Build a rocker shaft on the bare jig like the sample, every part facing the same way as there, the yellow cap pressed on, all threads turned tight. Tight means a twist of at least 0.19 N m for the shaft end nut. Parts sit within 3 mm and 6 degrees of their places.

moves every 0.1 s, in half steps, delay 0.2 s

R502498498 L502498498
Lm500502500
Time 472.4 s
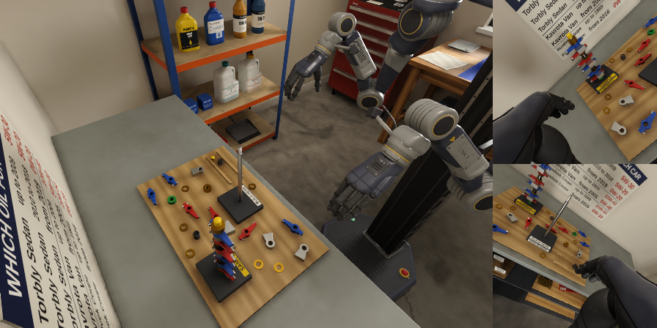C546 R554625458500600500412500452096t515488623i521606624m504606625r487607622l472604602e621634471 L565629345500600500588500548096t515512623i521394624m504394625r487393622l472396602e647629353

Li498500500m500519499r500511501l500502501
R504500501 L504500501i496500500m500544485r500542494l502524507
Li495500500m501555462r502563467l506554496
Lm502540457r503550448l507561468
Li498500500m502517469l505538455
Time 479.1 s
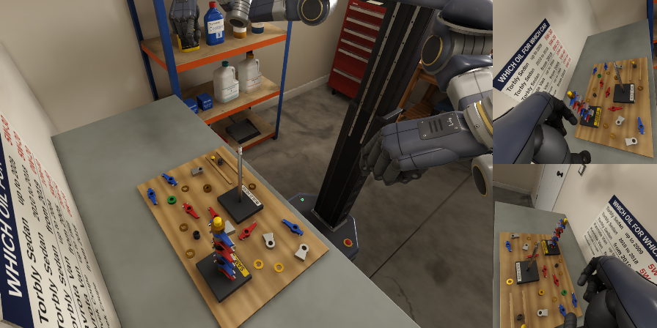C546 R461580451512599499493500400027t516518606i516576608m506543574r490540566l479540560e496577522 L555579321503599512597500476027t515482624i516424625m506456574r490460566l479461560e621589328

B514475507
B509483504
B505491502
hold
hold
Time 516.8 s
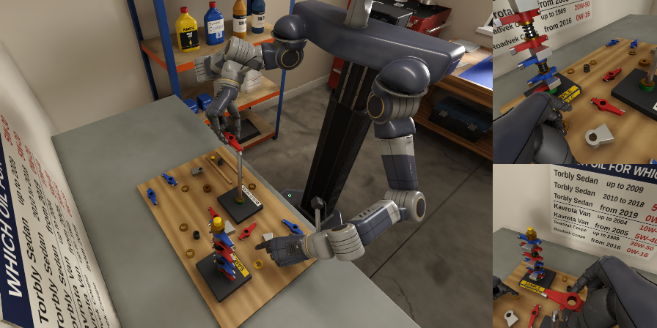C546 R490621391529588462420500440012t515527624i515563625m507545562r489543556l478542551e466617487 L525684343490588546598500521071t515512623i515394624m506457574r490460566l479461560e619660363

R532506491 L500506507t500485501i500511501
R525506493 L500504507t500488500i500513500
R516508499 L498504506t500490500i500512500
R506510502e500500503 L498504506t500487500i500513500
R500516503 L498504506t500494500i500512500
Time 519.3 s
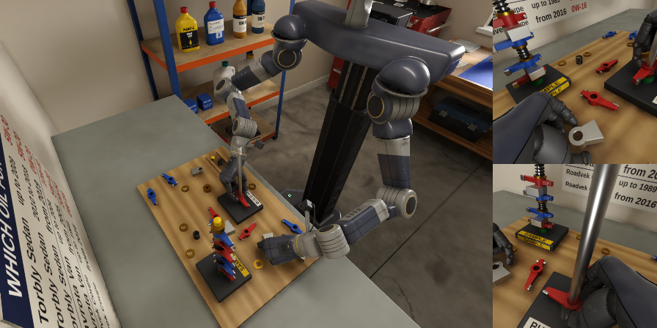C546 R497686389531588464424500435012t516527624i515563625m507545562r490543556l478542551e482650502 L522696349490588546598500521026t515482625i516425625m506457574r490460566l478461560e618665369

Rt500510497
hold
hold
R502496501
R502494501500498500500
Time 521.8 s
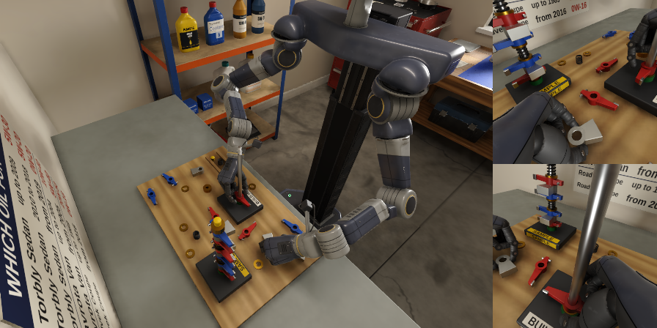C546 R496686389534588468431500428024t515520624i515574625m506543572r490541562l479539557e480646502 L522696349490588546598500521012t515472624i515434625m506456572r490460564l479461558e618665370

Rr500500502 Lm500500497r500500497l500500498
Rr500500502l501500501 Lm500500497r500500497l500500498
R502496501l501500501
R502488501 L502490501t502485495m500500497r500499497l500499498
R499480504 L502480501i503514495m500500497l500499498
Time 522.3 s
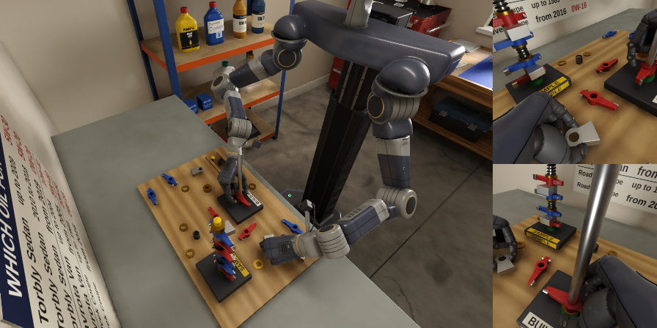C546 R497686389534588468431500428024t515520624i515574625m506543574r490541565l479539559e480646502 L522696349490588546598500521009t515471624i515437625m507456567r490460560l479460554e618665370

R490478513500504500500r500499501 L502468501m500500497l500499498
R479476519499512502500 L502456504500504500500m500499498r499499499l500499498
R464476528499524502500e506500522 L504438505500512500500
R455480534500532500500 L504422505500518500500
R451486533500536500500 L501406508500526500500r500499499e486452435
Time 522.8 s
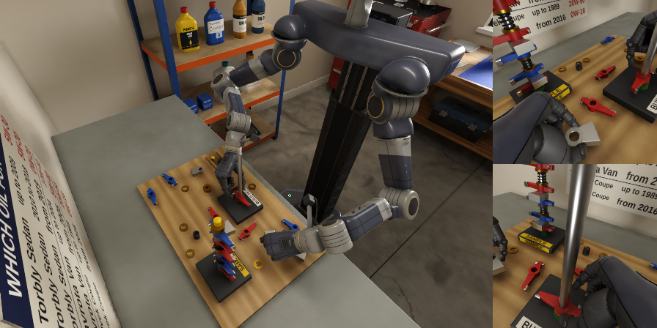C546 R491680393530588464424500435024t515520624i515574625m506543574r490540566l479539559e480645506 L522686349492588546598500517009t515470624i516436625m507456563r490458557l478459551e617662365

R453492530500538500500 L502396511500532500500e478442429
R453496530500538500500 L500390513500534500500e468436432
R454498528500538500500 L498390516502536501500e459434437
R455498527500538500500 L495392521502536501500e451430442
R457500525500538500500 L491394523500536500500
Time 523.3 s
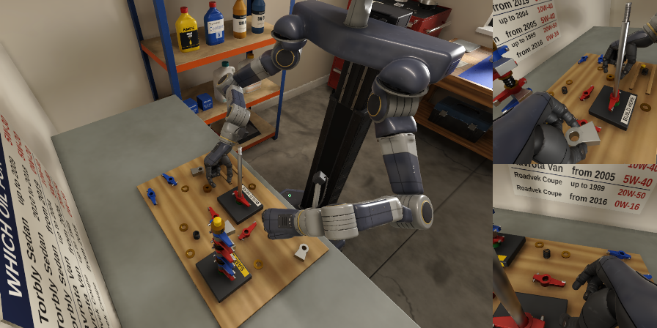C546 R479678400518588456408500462024t515520624i515574625m506543574r490540566l479539559e484649509 L523661352504589546600500492009t515470624i516436625m507455563r490458556l478458551e613651351

R458502523500538500500 L483398527500538500500
R459504525500538500500e508512486 L475402531501538498500
R458504523502538501500e505510484 L464408538501536498500
R458506523502538501500e503508480 L454414548500536500500
R459506522500538500500e501508478 L440432558502536501500
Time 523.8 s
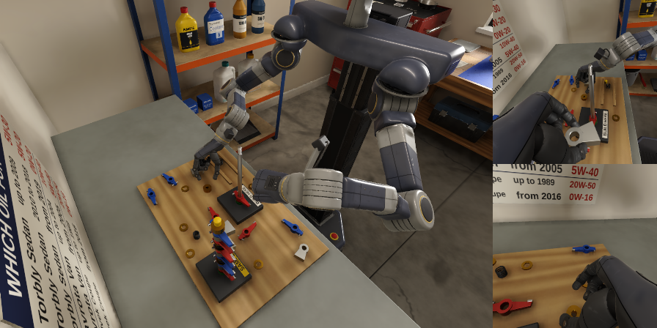C546 R464679406500588453400500501024t515520624i515574625m506543574r490540566l479539559e488654507 L517631359522588541589500455009t515470624i516436625m507455563r490458556l478458551e592627337

R458506523500538500500e499508477 L430452565502536501500
R456508522500538500500e499506477 L424476573500534500500
R456508522500538500500e498502476 L424494576500532500500
R455508524502538501500e496502475 L435504574499528502500
R453510523502536501500e495500474 L450506570499522502500
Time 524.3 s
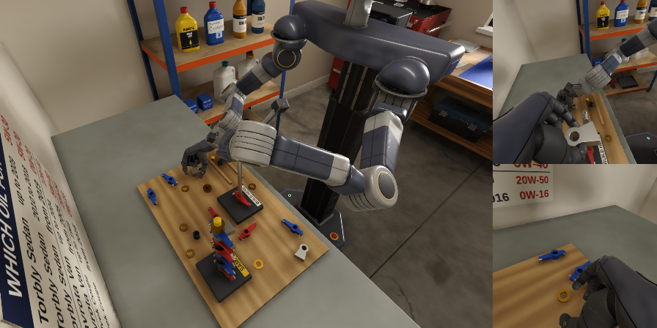C546 R453681411485588455406500533024t515520624i515574625m506543574r490540566l479539559e488656502 L500620375533588534571500430009t515470624i516436625m507455563r490458556l478458551e569614340

R451512523499536502500e492498474 L470504557500512500500
R449514525499536502500e491494476 L485500541500506500500
R455514524500528500500 L496500522t503485496i501514495r500499500
R464512518500518500500
R480508510502510501500
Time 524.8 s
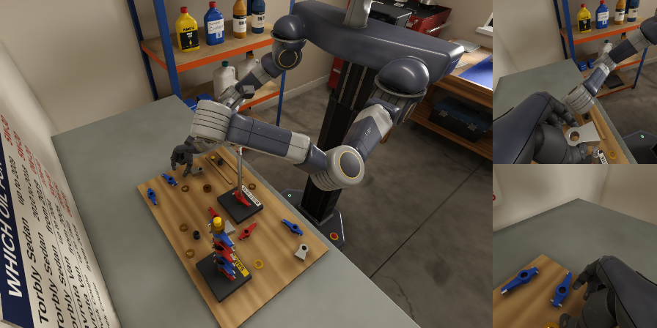C546 R438685418471588463422500563024t515520624i515574625m506543574r490540566l479539559e487656496 L489621389538588528560499420009t515470624i516436625m507455563r490458556l478458551e553609351

L503498500
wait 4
R503498500
hold
R503498500
hold
Lt500485496
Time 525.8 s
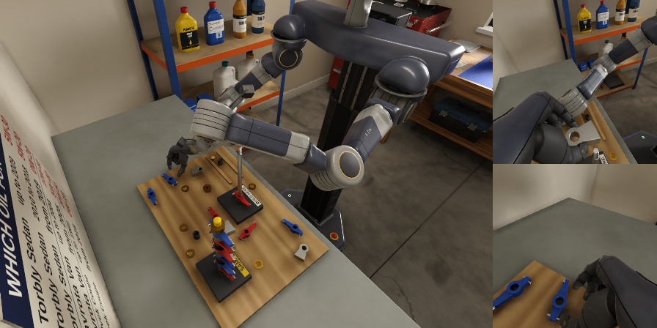C546 R434686420468588466426500567024t515520624i515574625m506543574r490540566l479539559e487655494 L489621390538588528560500420009t517470624i515437625m507455563r490457556l478458551e553609351

hold
Rt500499501i500501501
Rt500492502i500509502
Rt500481501i500517501
Rt500475499i500525498
Rt500477497i500520497
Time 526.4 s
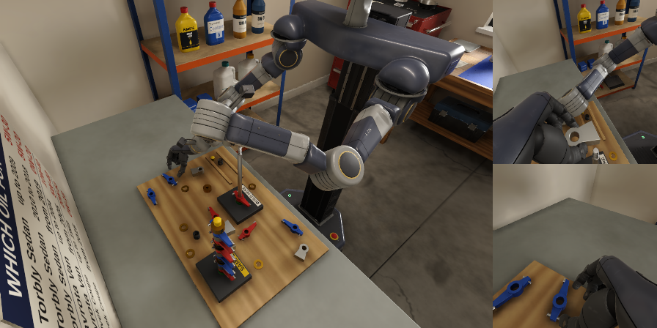C546 R434686420468588466426500567028t515517625i515578626m506543574r490540566l479539559e487655494 L489621390538588528560500420009t515470624i515437625m507455563r490457556l478458551e553609351

Ri500513497
hold
hold
Rt500499500i500501500
hold
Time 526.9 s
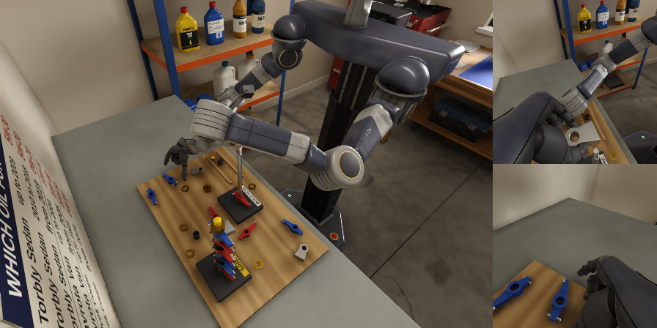C546 R434686420468588466426500567071t515489623i515605623m506543574r490540566l479539559e487655494 L489621390538588528560500420009t515470624i515437625m507455563r490457556l478458551e553609351

hold
R500500500t500510501i500488502 L523502502
R498502499t500512502i500482498 L542504501
R500502497t500513501i500484496 L544506498
R500502497t500510497i500486486 L534506498
R498504499t500510490i501488485 L518508499
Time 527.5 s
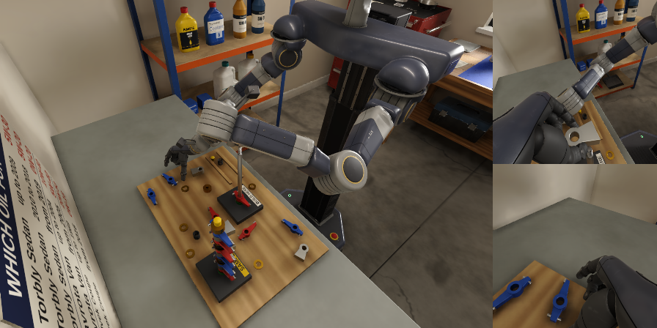C546 R434687420468588466426500567058t515496624i515594625m506543574r490540566l479539559e487655494 L493621390538588528560500420009t515470624i515437625m507455563r490457556l478458551e556612349

R497504500t501512483i502490489 L507512500
R497504500t501509486i501498496 L502518501500500500500
R499504502t501510491i501497499 L502524501
R500502500t499501501i500496499r500500499 L503528502
R498502499t500501499i500497500r500501500 L503532502e506514499
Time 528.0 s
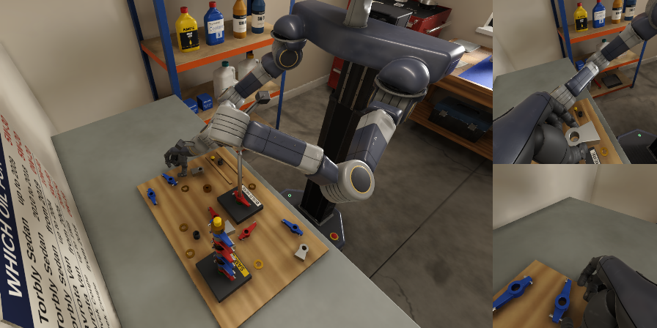C546 R433688419468588466426500567029t516515609i516576608m506543574r490540566l479539559e487655494 L498626389537588528560500420009t515470624i515437625m507455563r490457556l478458551e560617347

R498502499t500501498i500499500 L503544500e511520498
R498504499t500506496i500497499m500500499r500500499l500500499 L503560500e512530501
R498504499t500504499i500500501m500500501r500499500l500500501 L502580501e514542505
R498504499t500502500i500498500m500501500r500500499l500499500 L502592501e514546508
R497502500i500502501m500500501r500500501l500500501 L501600498e516548512
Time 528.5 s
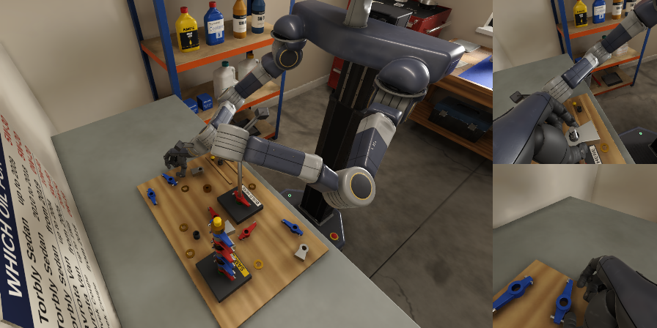C546 R432689419468588466426500567023t516520606i517572607m506543574r490540566l479539559e487655493 L498636390538588528560500420009t515470624i515436625m507455563r490457556l478458551e562622347

R497502500i500501500 L503604500e515546513
R498504499 L502602501499502502500e511542516
R498504499 L502596501e508538516
R498502499 L502584501e505530516
R497502500500502500500 L503566500e502522514
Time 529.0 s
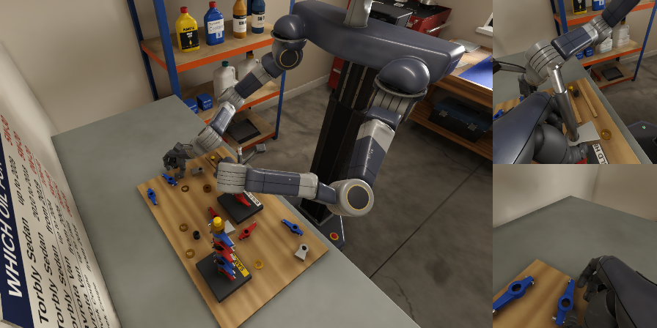C546 R431691418468588466426500567021t516522606i517572608m506543575r490540566l478539560e486655493 L498667390538588528559500420009t515470624i515436625m507455563r490457556l478458551e567637351

R499504502 L503548500e500516510
R498506499 L502534501e500510507
R495516494 L502516501
R493526490
R496524492
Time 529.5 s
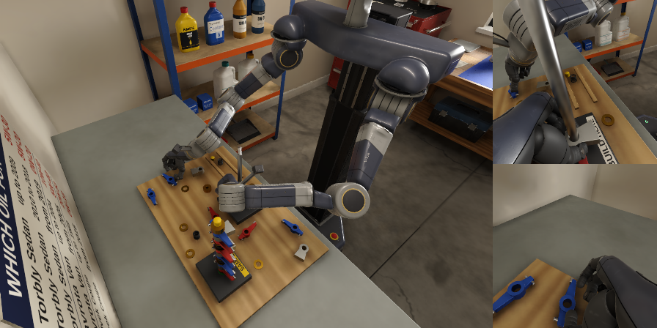C546 R430693418468588466427500568021t516522606i517572608m506543575r490540566l478539560e486655492 L498682390538588528559500419009t515470624i515436625m507455563r490457556l478458551e568642353

R500516497
R500508500
R502502501
hold
Lt500490497i502509497
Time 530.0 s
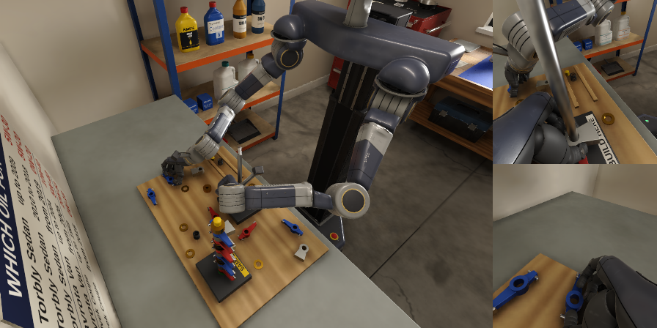C546 R428697416468588466427500568021t517522606i517572608m506543575r490540566l478539560e487656490 L498682390537589528559500419009t515470624i515436625m507455563r490457556l478458551e568642353

Lt499495499i501505499
Ri500501500
Rt500499501
L502496501t500494498
hold
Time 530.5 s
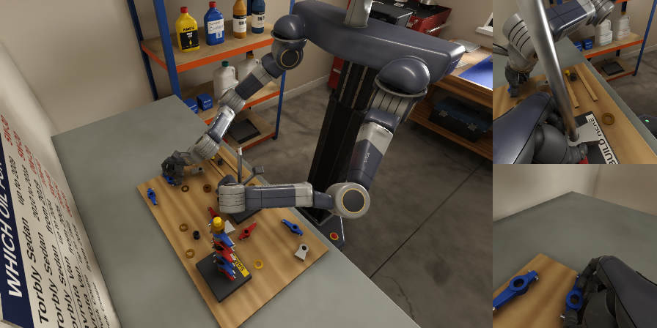C546 R428698416468588466427500568021t517522606i517572608m506543575r490540566l478539560e487656490 L498682390537589528559500419010t515471624i516436625m507455563r490457556l478458551e568642353

L500496500500494500500
Ri499500500 L501496498500490500500
L503500500500492500500
L502502501
hold
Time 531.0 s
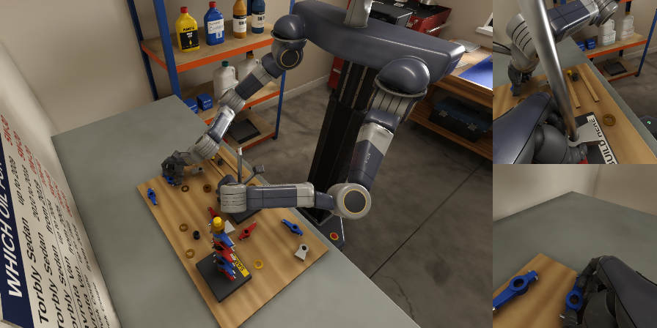C546 R428697416468588466427500568022t517521607i517573607m506543575r490540566l478539560e487656490 L498681390537588529562500422010t515471624i516436625m507455563r490457556l478458551e569642353

Lt501493498i501508498
hold
Rt499500500
Rt500504500i500496501 Lt501495499i501505499
Rt500505500 Lt500498500i500502500
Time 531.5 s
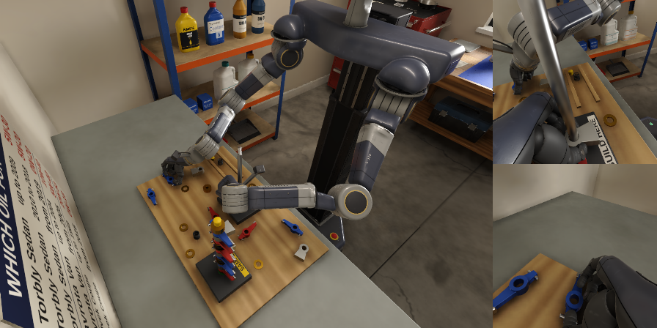C546 R428697416468588466427500568022t517521607i517573607m506543575r490540566l478539560e487656490 L498682390536588529563500423010t515471624i516436625m507455563r490457556l478458551e570643353

Ri500495500 Lt500501500i500499500
Ri501495500 Lt500502500i500498500
Ri501495500 Lt500503500i500497500
Rt500502500i501495500 Lt500504500i500496500
Rt500503500i500500499 Lt500508500i500492500m500501505r500502503l500501504
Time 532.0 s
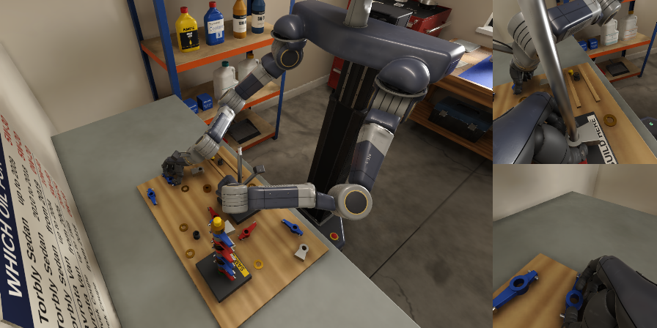C546 R428697416468588466427500568014t517526606i517567608m506543575r490540566l478539560e487656490 L498682390536588529563500423013t515472624i516434625m507455563r490457556l478458551e570643353

Rt500504500 Lm500500506r500501503l500501503
Rt500500499i500497499r500500499 Lm500500506r500502506l501502506
Rt500501499i501493499m500500498r500500498l501500498 Lt500502500m500500506r500500504l500501503
Rt500502499i501492498m500500497r500500497l501500497 Li499499500m500501505r500500504l500500503
Rt500505499m500500497r500500497 Lr500500502l500500502
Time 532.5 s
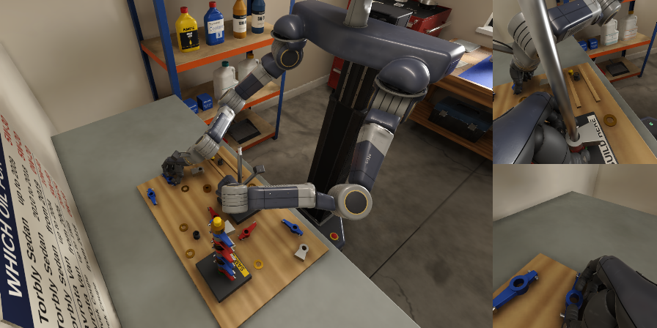C546 R428698416468588466427500568011t518529606i518566608m506543575r490540566l478539560e487656490 L498682390536588529563500423025t515480624i516426625m507456569r490459560l478460555e570643353

Rt500506498i501493497m500500497r500500497l501500497 Lr500500502
Rt500506497m500500497r500500497 Lr500500502
Rm500500497r500500497l500500498 Ll501500501
Rm500500497r500500497l500500498 Lr500501501
R502496501 L502490501r500501501
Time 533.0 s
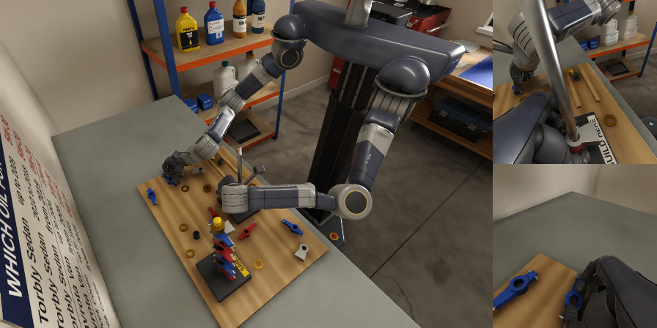C546 R428697416468588466427500568011t518527607i518564608m506543569r490540561l479539556e487656490 L498682390536588529563500423025t515481624i515425625m507457574r490459565l478461558e570643353

R502490501m500500497r500501497l500501498 L501480498
R500482500t499505497m500500497l500501498e490492500 L494472491500496500500
R502474501t499502498i501495498e489490502 L489468482500490500500
R504466501500498500500i501496498m500501499r499502500l500501500e490490503 L494458468500480500500
R508456499500494500500i501495498m500501501e491490506 L502452457500470500500
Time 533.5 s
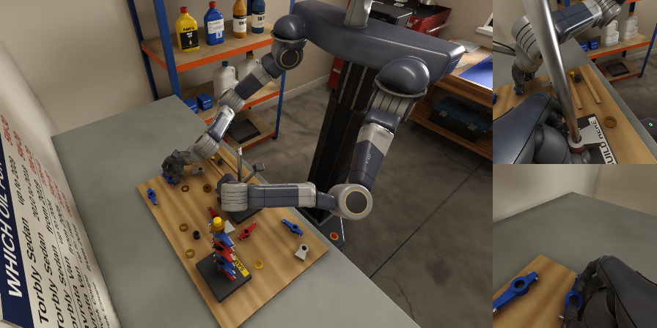C546 R428696416468588466427500568011t518528607i518564608m506544565r490540558l479540553e486655490 L497678389536588530564500423025t515481624i515425625m507457574r490460566l479461559e569641352

R519442494500484500500t500503498e491490516 L516454452502464501500
R532432491500472500500i501494497e489488524 L530460453502462501500
R540428490500466500500t500504498i501493497m500500499r500501499l500500499e490486527 L540468455500462500500
R547430487500464500500m500500498e491486526 L544474458498464499500
R548434486500462500500t500505497i501492496r500501498e491486523 L544478461500464500500
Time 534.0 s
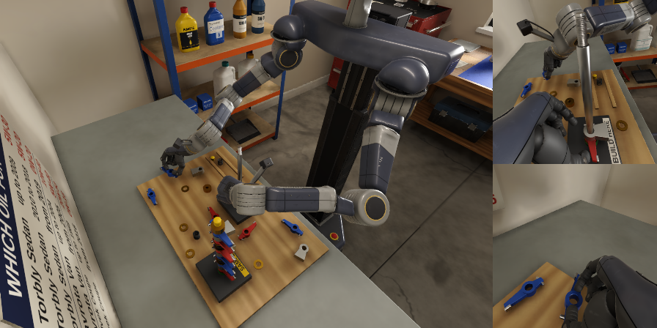C546 R432683415473588462419500558012t517528607i518565609m506544565r490542558l478541553e484653494 L498667378526588539583500444025t515481624i515425625m507457574r490460566l479461559e580641347

R545438486500462500500l500501499e489484522 L546480462500464500500
R545442486500462500500m500501499e489482519 L547484463500462500500
R545442486498462499500e488480516 L546486462500462500500
R544442488498462499500e487480515 L546486462500464500500
R543442489500462500500e486478512 L546488462500464500500
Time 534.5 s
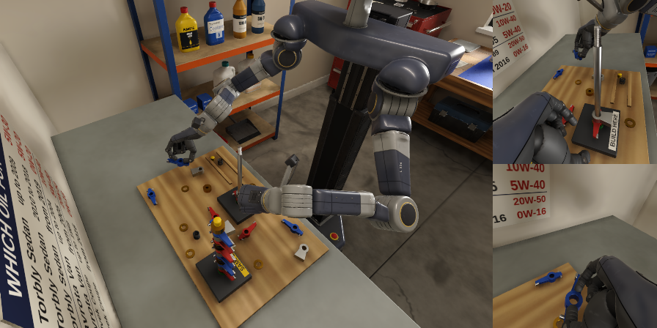C546 R445665411487588455404500527012t517528607i517565609m506545563r490543556l478542551e481648500 L510661367510589545597500477025t515481624i515425625m507457574r490460566l479461559e600647346

R543444489500462500500e486476509 L547488460501464498500
R541442488500462500500e482474507 L547490457501464498500
R541442488500462500500e482472504 L543492452498464499500
R541442488498462499500e482470501 L541492448498464499500
R541442488498462499500e481468499 L539492444500464500500
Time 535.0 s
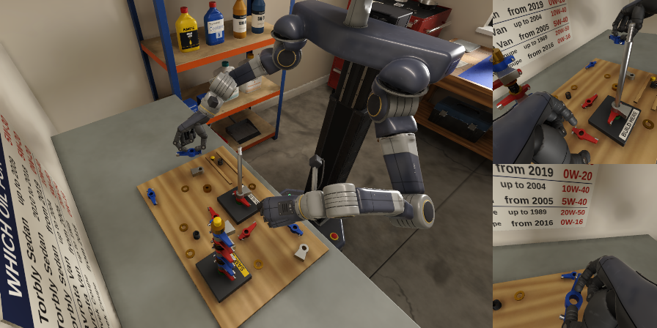C546 R457650408504588454400500491012t517528607i517565609m506545563r490543556l478542551e477642503 L522658356494588547599500512025t515481624i515425625m507457574r490460566l479461559e616652352

R542440487500462500500 L536494442500466500500
R545440483500462500500 L532496447500474500500
R549444481498462499500 L525498459500484500500
R555450476498462499500 L514498478
R561456471500464500500e482466464 L505498494498498499500
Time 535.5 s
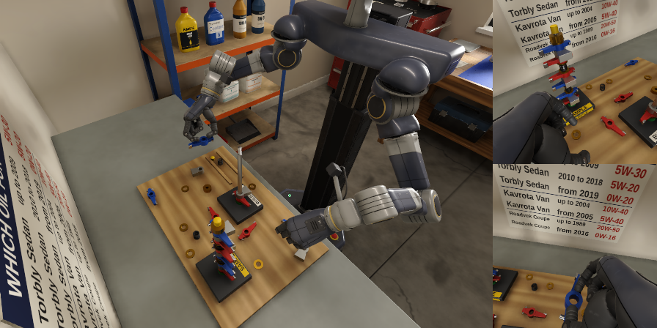C546 R471632403522588459412500453012t517528607i517565609m506545563r490543556l478542551e471632500 L532656339479588542590500544025t515481624i515425625m507457574r490460566l479461559e625654358

R567466467500466500500e485472459
R568476466498468499500e490480460
R557484473498480499500e494484461
R541490481500490500500
R522494491
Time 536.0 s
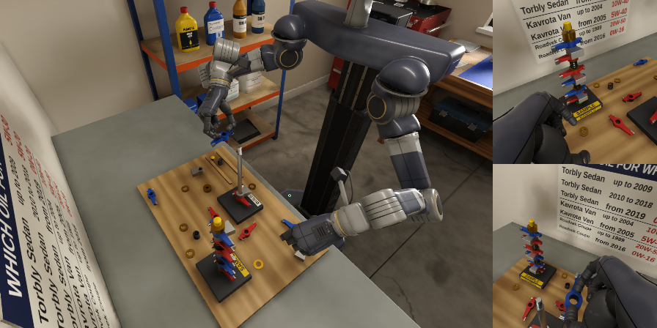C546 R489623395534588468431500427012t517528607i517565609m506545563r490543556l478542551e467625490 L533656337479589541589500546025t515481624i515425625m507457574r490460566l479461559e626654357

hold
R500500503
hold
hold
hold
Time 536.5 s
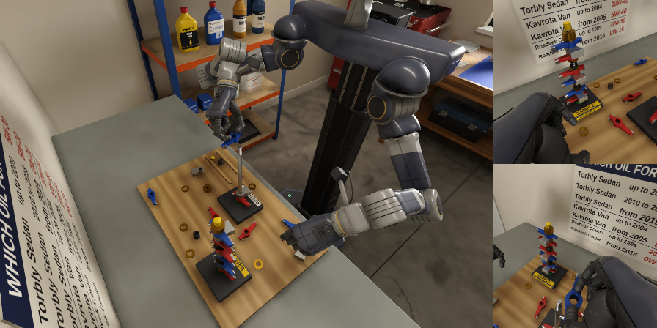C546 R493623393535588469433500426012t517528607i517565609m506545563r490543556l478542551e467624487 L533656337479589541589500546025t515481624i515425625m507457574r490460566l479461559e626654357

R500498503
R499498504
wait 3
R513502492
R523504482
R523504482
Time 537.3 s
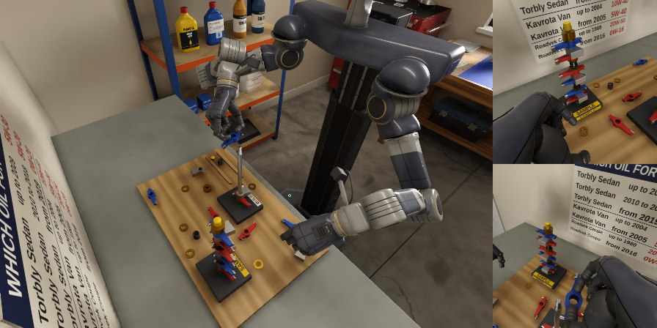C546 R492623393535588469433500426012t517528607i517565609m506545563r490543556l478542551e467624488 L533656337479589541589500546025t515481624i515425625m507457574r490460566l479461559e626654357

R518506486
R509508494
R504512501
R500518503
R500522503500498500500
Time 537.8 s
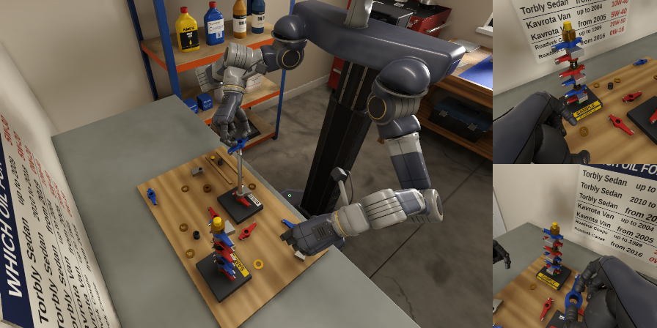C546 R497625389535588469433500426012t517528607i517565609m506545563r490543556l478542551e468624483 L533656337479589541589500546025t515481624i515425625m507457574r490460566l479461559e626654357

R500526503500490500500
R499530502499480502500e508526523
R499536502500470500500e511528523
R499540502500466500500e513530520
R500542500498464499500e513528512
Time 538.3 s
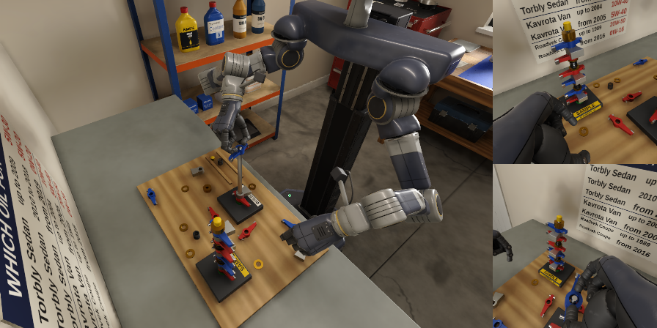C546 R497631389537588472439500421012t517528607i517565609m506545563r490543556l478542551e469630486 L533656337479589541589500546025t515481624i515425625m507457574r490460566l479461559e626654357

R500542500498464499500
R502542501497464500500
R502542501499464502500
R500542500500464500500
R500542500500464500500
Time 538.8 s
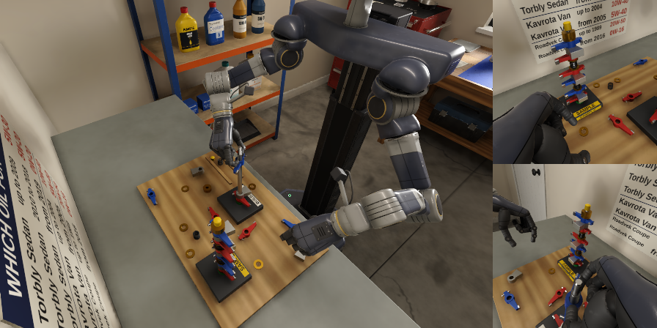C546 R497643389545588485469500405012t517528607i517565609m506545563r490543556l478542551e473637490 L533656337479589541589500546025t515481624i515425625m507457574r490460566l479461559e626654357

R502542501499464502500
R502544501499462502500
R502544501500462500500
R501542498500464500500e500496473
R503542500500464500500e498492469
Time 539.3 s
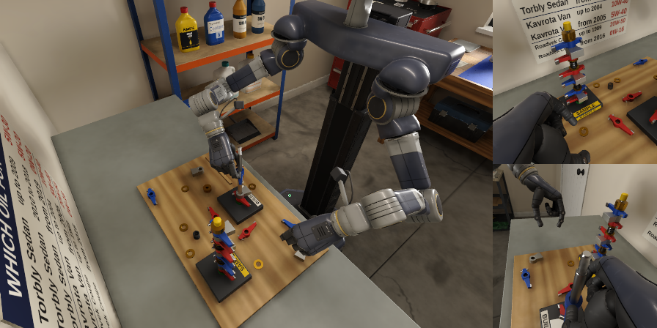C546 R497655389547588501503500400012t517528607i517565609m506545563r490543556l478542551e475641486 L533656337479589541589500546025t515481624i515425625m507457574r490460566l479461559e626654357

R502542501499464502500
R502542501499464502500
R502542501500464500500t499505498
R503542500500464500500
R503540500499466502500
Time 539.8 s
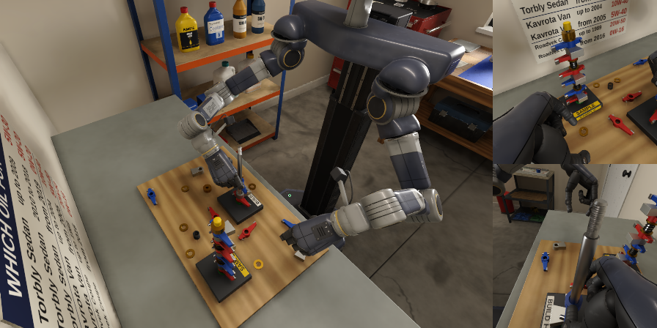C546 R497668389544588517537500407012t517528607i517565609m506545563r490543556l478542551e476641478 L533656337479589541589500546025t515481624i515425625m507457574r490460566l479461559e626654357

R502536501499476502500
R500528503
R500516503500498500500
hold
hold
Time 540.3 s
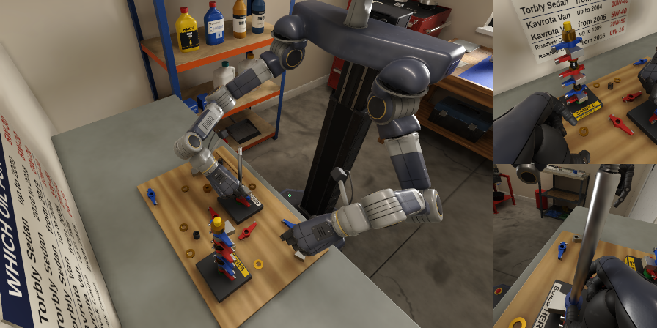C546 R497678389538588527559500419012t516528607i517564609m506545563r490543556l478542551e478640469 L533656337479589541589500546025t515481624i515425625m507457574r490460566l479461559e626654357

hold
R500498503
R500496503
R500496503500510500500
R500496503500518500500
R500500503500514500500
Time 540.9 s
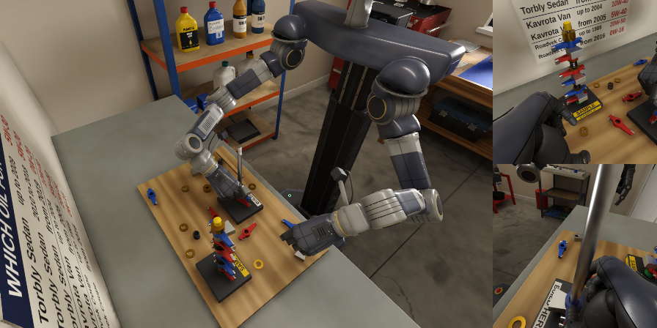C546 R497679389539588527558500419012t516528607i517564609m506545563r490543556l478542551e478640469 L533656337479589541589500546025t515481624i515425625m507457574r490460566l479461559e626654357

R500502503
hold
hold
hold
R500498503
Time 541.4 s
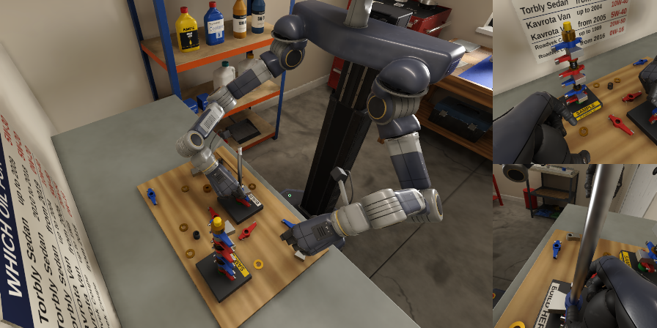C546 R497679389541588524551500414012t516528607i517564609m506545563r490543556l478542551e478642472 L533656337479589541589500546025t515481624i515425625m507457574r490460566l479461559e626654357

R500498503499508502500e497500510
R500498503499514502500e496502519
R500500503500510500500
R500502503
hold
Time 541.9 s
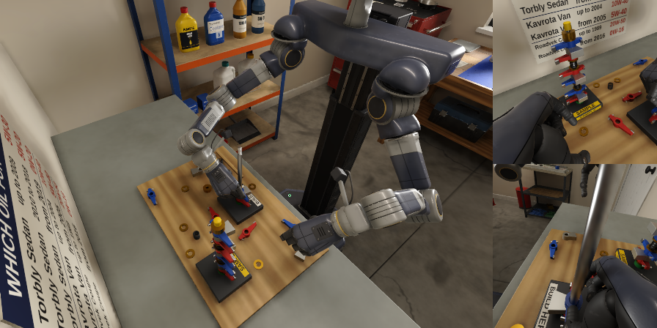C546 R497679389541588522546500411012t516528607i517564609m506545563r490543556l478542551e478642474 L533656337479589541589500546025t515481624i515425625m507457574r490460566l479461559e626654357

hold
Rt501503498i501496498
Rt499500500i500499500
Rt500498500i500502500
Rt499497500i499503500
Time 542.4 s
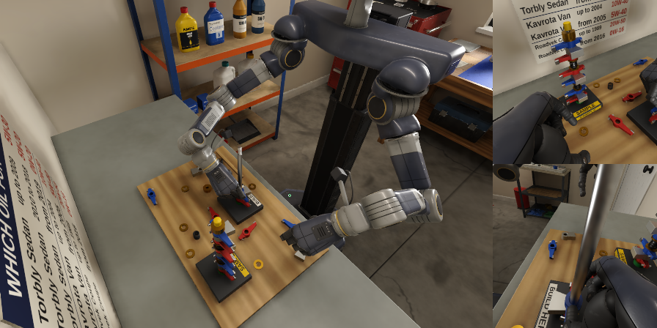C546 R497679389542588522546500411012t517528607i518565608m506545563r490543556l478542551e478643475 L533656337479589541589500546025t515481624i515425625m507457574r490460566l479461559e626654357

Rt499495501i499505500
Rt499493500i499508500m500499503r500499502l500499501
Rt499493500i499508499m500499506r500500504l501498504
Rt500494500r500499504l501499503
Rt500496500m500500506r500497504l501499505
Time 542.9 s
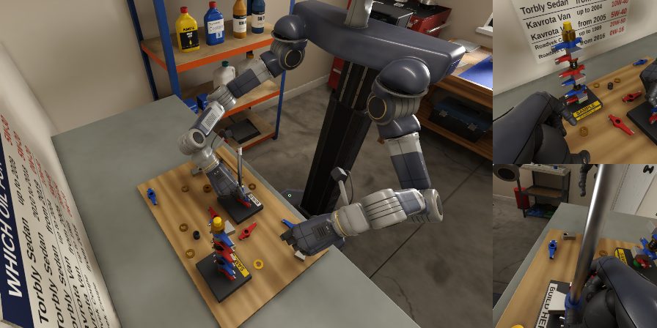C546 R497679389542588522546500411022t516521607i517572608m506544566r490543558l478541552e478643475 L533656337479589541589500546025t515481624i515425625m507457574r490460566l479461559e626654357

Rt501500500m500499506r500498507l501499506
Rt500502500i500498500r500499505l501499504
Rt500505499i501495499m500499500r500500501l501500500
Rt500507499i501493499m500500497r500500497l501500497
Rt500506499i501495499
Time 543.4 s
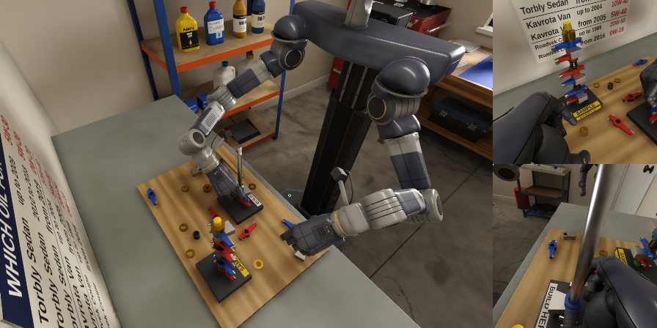C546 R497679389542588522546500411024t517520606i516574607m506543574r490540565l479539559e478643475 L533656337479589541589500546025t515481624i515425625m507457574r490460566l479461559e626654357

Rt500504499i500497499m500500497r500500497l500500498
Rt500496501i499504502m500500504r500500502l500500502
Rt500495501i499505502m500500504r500500502l500500504
Rl500499502
Rr500500502l500500501
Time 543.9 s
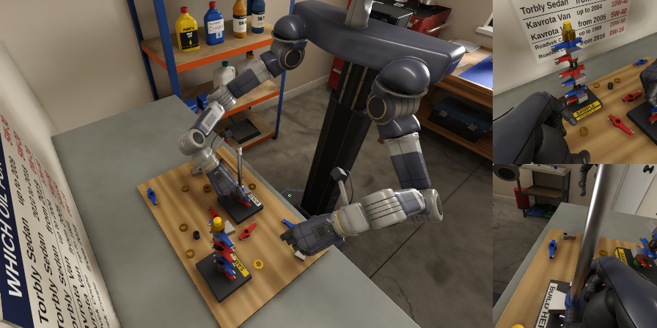C546 R497679389542588522546500411019t517523606i517571607m506543573r490540564l479539558e478643475 L533656337479589541589500546025t515481624i515425625m507457574r490460566l479461559e626654357

R500494503i500502500r500500502
R500486503
R496478499498504499500
R485474494498510499500
R471476486500520500500
